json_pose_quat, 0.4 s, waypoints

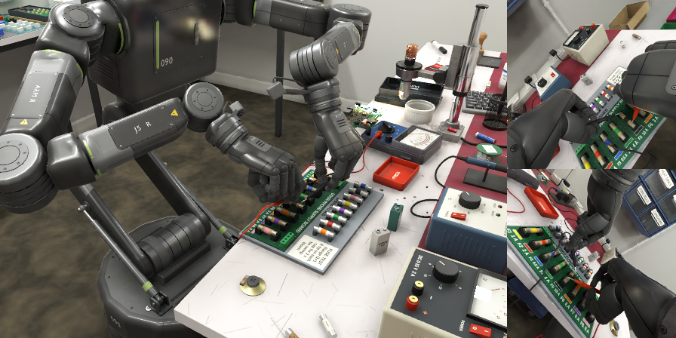R 516 -155 46, 32 -10 -94, 90 36 26, 0, tips 18 40 105, 18 57 108, 6 45 63, -10 43 56, -22 42 50. L 548 -53 55, -11 -4 -99, -97 24 10, 0, tips 16 -37 124, 17 -55 126, 6 -45 63, -10 -43 55, -22 -42 51. Base. Camera 880 -674 516, -54 66 -53, 77 63 -1
{"right": {"position": [0.516, -0.155, 0.046], "rotation": [0.159, 0.565, 0.808, 0.052], "gripper": 0.000, "thumb": [0.018, 0.040, 0.105], "index": [0.018, 0.057, 0.108], "middle": [0.006, 0.045, 0.063], "ring": [-0.010, 0.043, 0.056], "little": [-0.022, 0.042, 0.050]}, "left": {"position": [0.548, -0.053, 0.055], "rotation": [0.058, 0.618, -0.784, -0.018], "gripper": 0.000, "thumb": [0.016, -0.037, 0.124], "index": [0.017, -0.055, 0.126], "middle": [0.006, -0.045, 0.063], "ring": [-0.010, -0.043, 0.055], "little": [-0.022, -0.042, 0.051]}, "base": [0.000, 0.000, 0.000]}

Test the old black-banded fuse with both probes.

{"right": {"position": [0.516, -0.157, 0.040], "thumb": [0.018, 0.044, 0.103], "index": [0.019, 0.053, 0.105], "middle": [0.007, 0.045, 0.062], "ring": [-0.010, 0.044, 0.055]}, "left": {"position": [0.548, -0.052, 0.049], "thumb": [0.016, -0.044, 0.122], "index": [0.018, -0.047, 0.123], "middle": [0.006, -0.044, 0.064], "little": [-0.022, -0.042, 0.050]}}
